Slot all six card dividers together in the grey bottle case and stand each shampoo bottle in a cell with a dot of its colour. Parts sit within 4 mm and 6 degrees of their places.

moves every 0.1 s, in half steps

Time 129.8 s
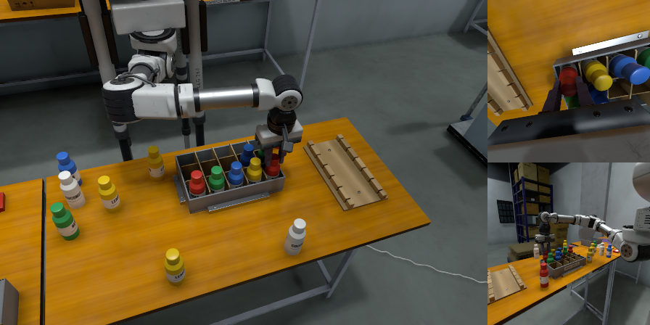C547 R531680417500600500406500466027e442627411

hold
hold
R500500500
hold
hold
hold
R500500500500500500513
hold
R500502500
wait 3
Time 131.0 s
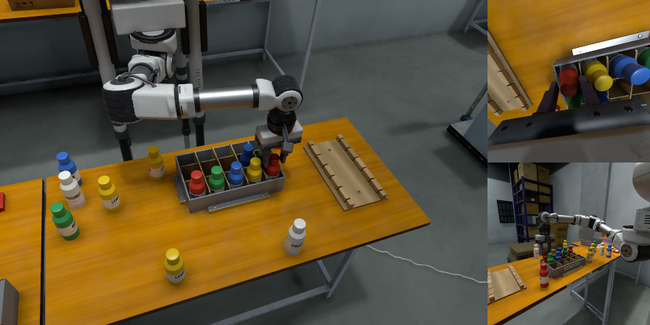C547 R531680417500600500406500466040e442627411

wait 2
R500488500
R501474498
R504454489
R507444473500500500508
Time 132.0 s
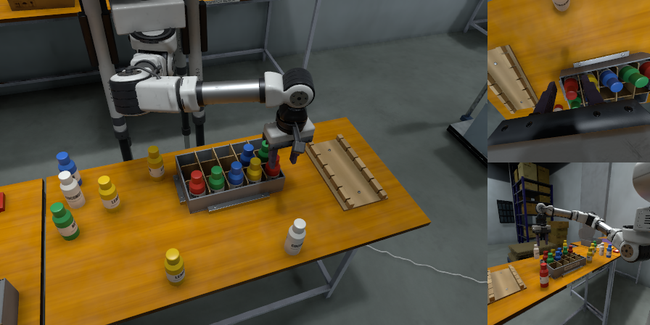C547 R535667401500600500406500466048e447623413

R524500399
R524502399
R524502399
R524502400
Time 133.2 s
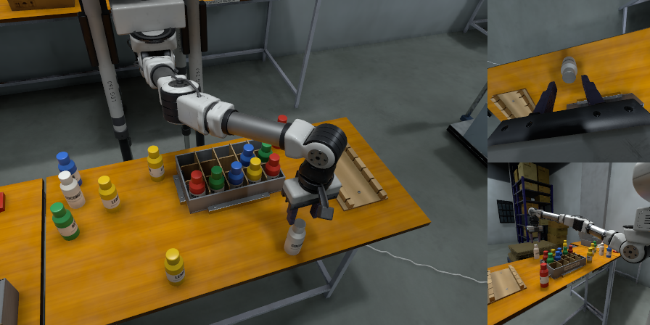C547 R544670365500600500406500466048e472630416

hold
R501510498
R499524497
R499540497
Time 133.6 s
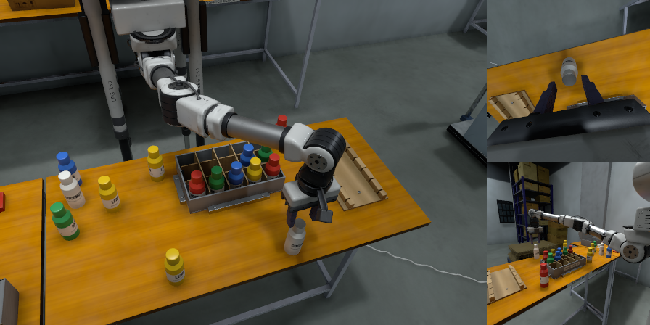C547 R544674365500600500406500466048e472631416

R498546499
R500538500
R500526500
hold
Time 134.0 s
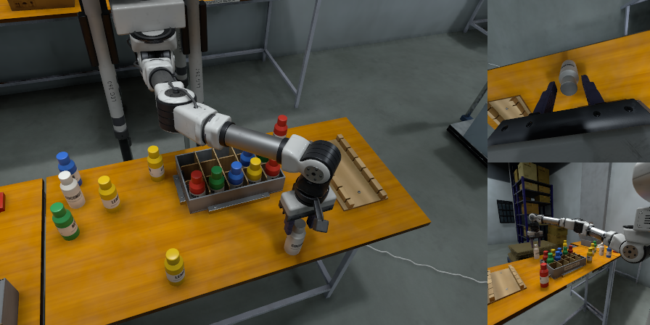C547 R544680365500600500406500466048e469635414

R500504500
hold
R500500500500500500474
hold
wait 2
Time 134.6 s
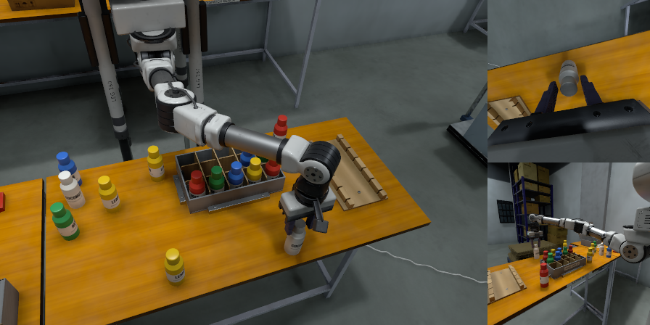C547 R544681365500600500406500466037e469635414

hold
hold
hold
hold
R500500500500500500494
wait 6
R500488500
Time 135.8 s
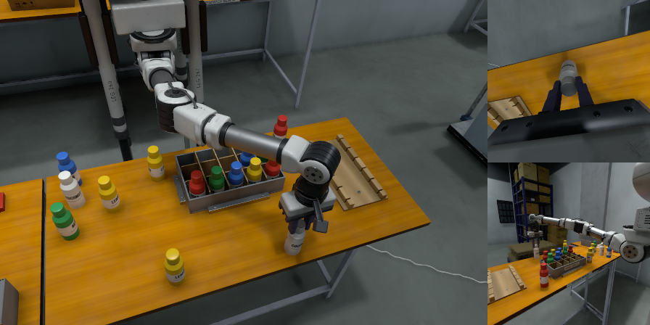C547 R544681365500600500406500466027e469635414

R499472502
R493444510
R485422520
R469414538
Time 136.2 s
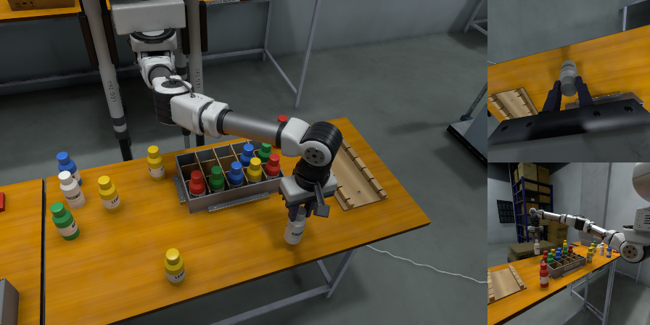C547 R542668368500600500406500466027e468630415

R457420556
R444432568
R440444577
R438452583
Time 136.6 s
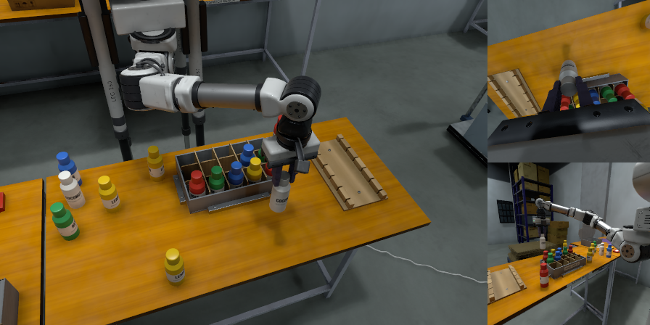C547 R530655382500600500406500466027e452620415

R438454583
R438452583e423474511
R436452582
R436452582
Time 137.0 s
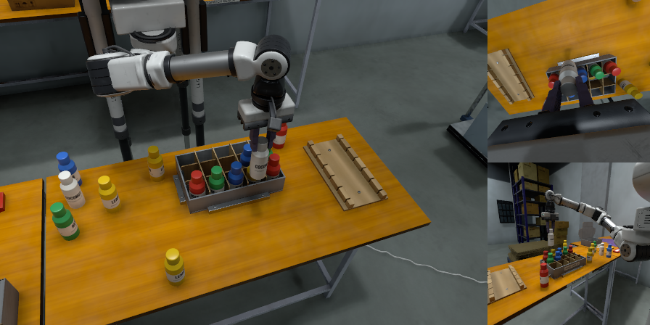C547 R517645399500600500406500466027e435614417

R436456582
R438466581
R441484578
R453520563
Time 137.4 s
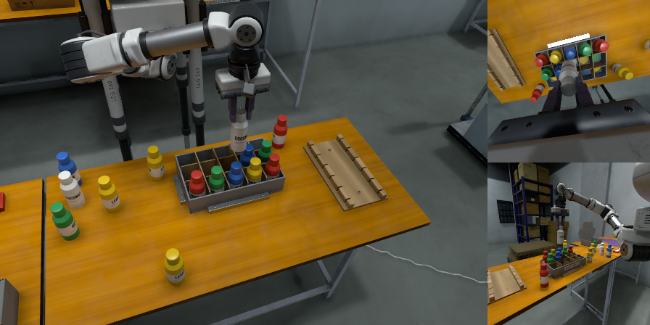C547 R505640416500600500406500466027e421610422

R465554543
R483578522
R493584508
R499568502500498500500
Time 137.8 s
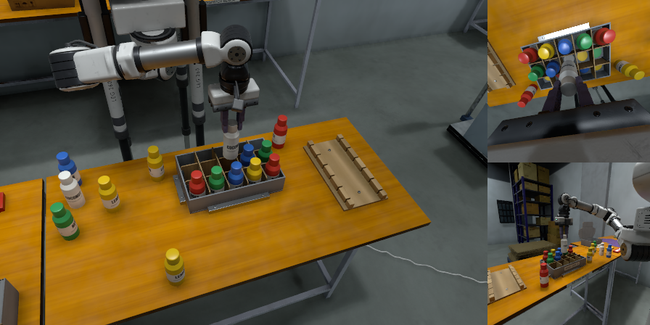C547 R502656420500600501406500466027e414615421

R498542499e495524490
R500518500
hold
hold
hold
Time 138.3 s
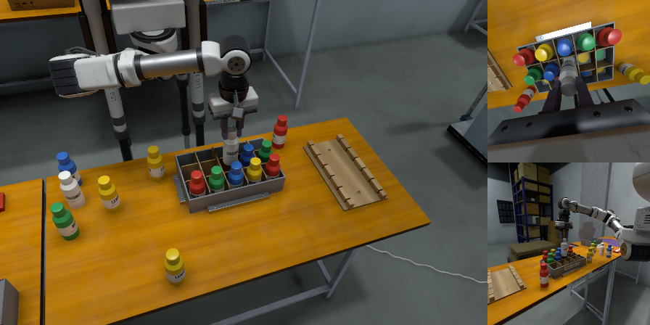C547 R502660420500600500406500465027e413618420

hold
R499508502
R499520502499502502500
R500536500
R500548500
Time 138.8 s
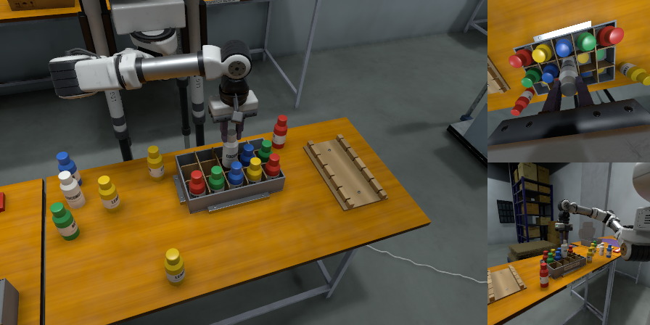C547 R501664420499600500406499466027e413619419

R500558500
R500560500
R500552500
R499538502
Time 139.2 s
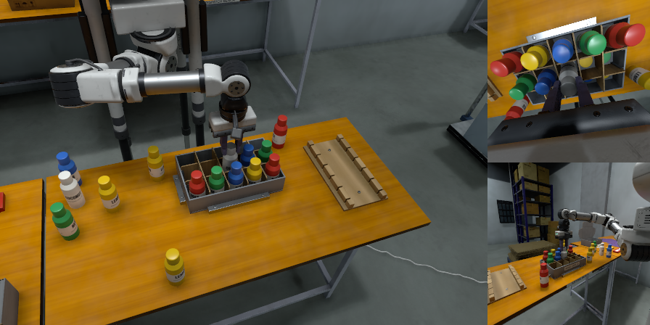C547 R501676420499600500406499466027e412624418

R499524502
R500516500
R500508500
R500502500
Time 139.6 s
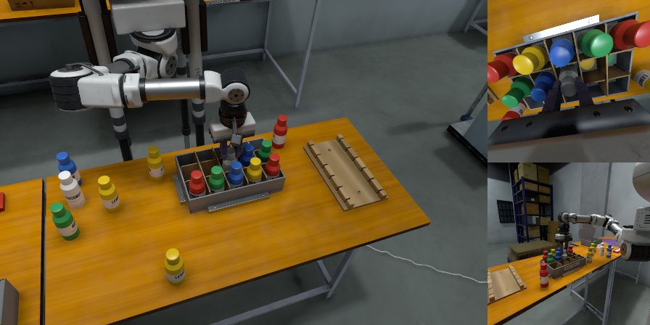C547 R501680421499600500406499466027e412626417

hold
hold
hold
R500500500500500500513
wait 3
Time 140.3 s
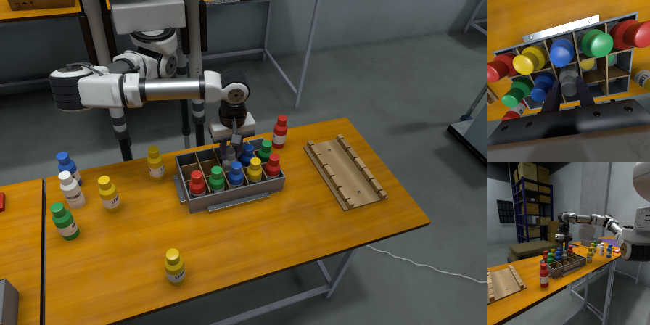C547 R501680421499600500406499466037e412626417

hold
hold
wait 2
R500486500
R500470500
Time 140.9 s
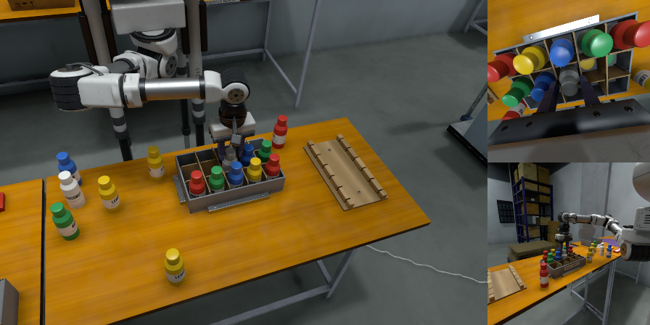C547 R501679421499600500406499466040e412625417

R497448495
R493438483
R483448455
R473472428500500500508e484510503
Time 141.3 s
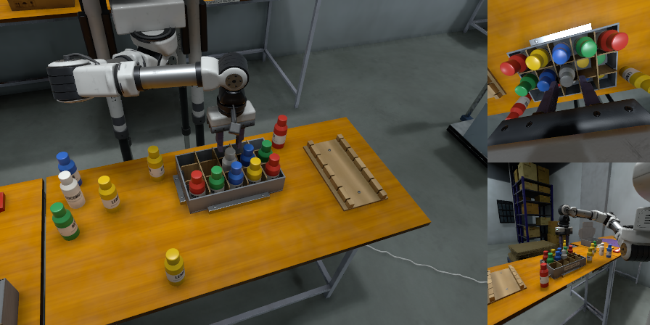C547 R500668416499600500406499466040e411621419

R465490405
R462498395
R460500390500500500500
R460502390
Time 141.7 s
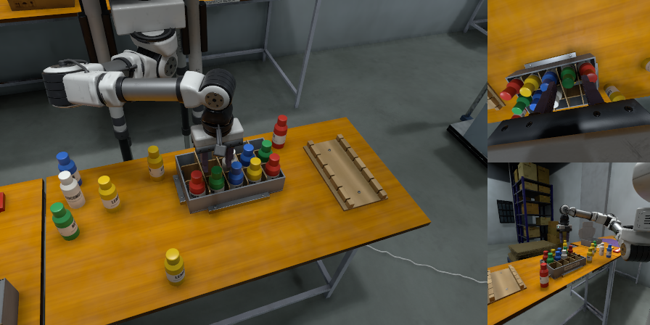C547 R492666395499600501406500466048e408625419

R460502389
R460500389
R460500390
R460500390
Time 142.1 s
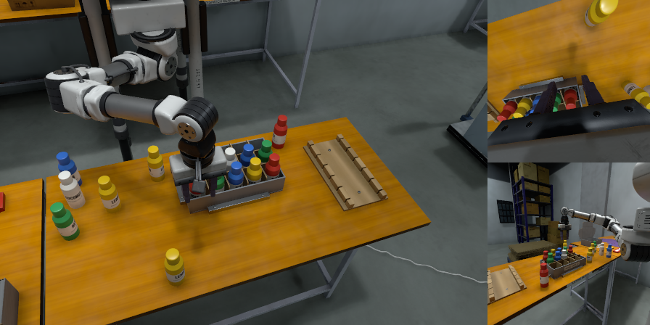C547 R484666372500600501406500466048e409628418

R460502389
R463502392
R466504403
R473506420
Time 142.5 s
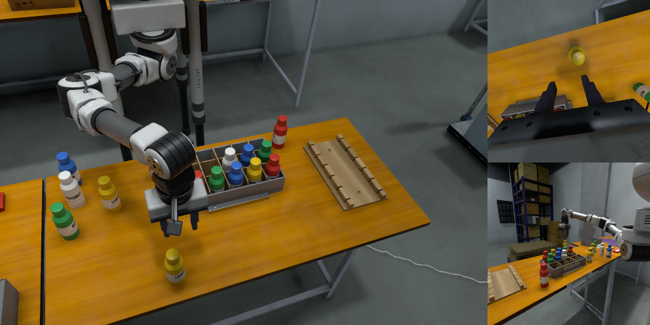C547 R476667350499600501406500466048e417629414

R483516448
R493522475
R499516491
hold
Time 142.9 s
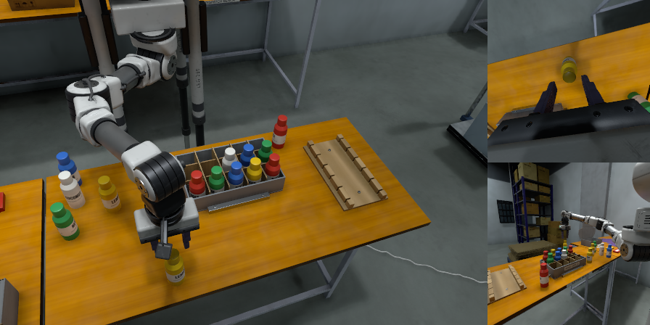C547 R473670343499600501406500466048e420631413

hold
hold
hold
R500512500
R499526497
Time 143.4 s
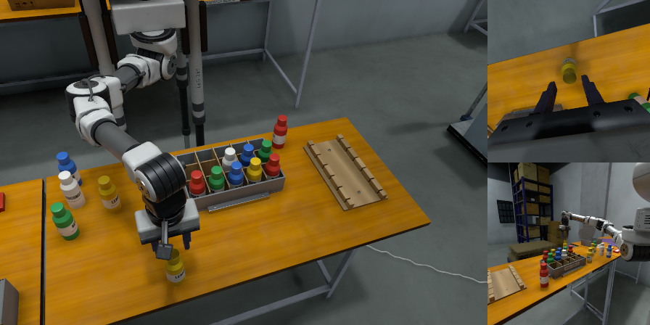C547 R473672343499600500406499466048e420632413

R499540497
R498546499
R498540499
R500528500
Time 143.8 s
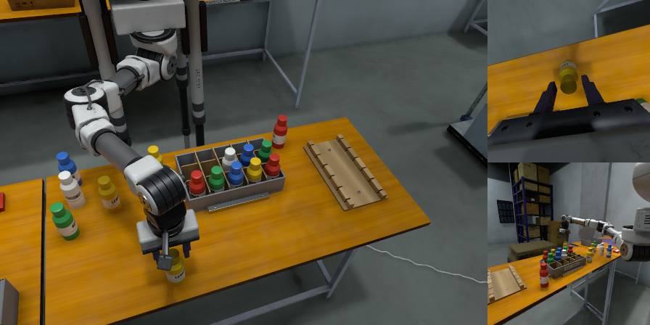C547 R473680343499600500406499466048e418636412

hold
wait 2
R500500500500500500474
hold
hold
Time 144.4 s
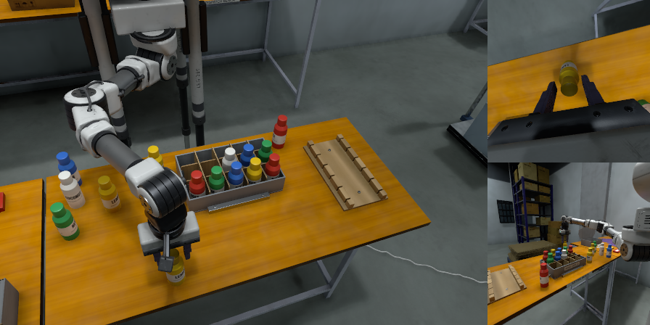C547 R473681343499600500406499466048e418637412

hold
hold
hold
hold
hold
R500500500500500500494
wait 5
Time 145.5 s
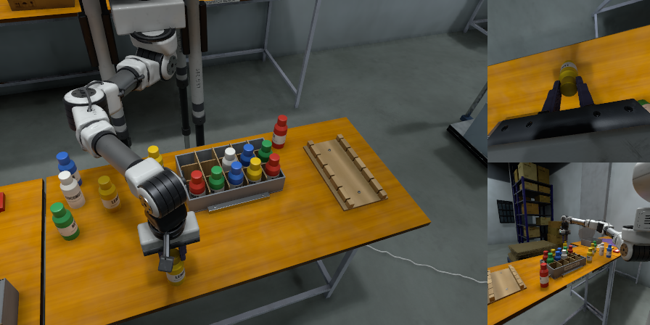C547 R473681343499600500406499466028e418637412

R500486500
R501470504
R504440514
R505420529
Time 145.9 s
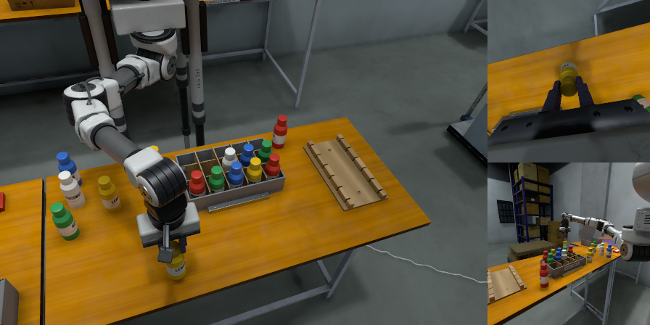C547 R473673345499600500406499466028e418633413

R510414554
R515422576
R519436592
R522448602e464476522
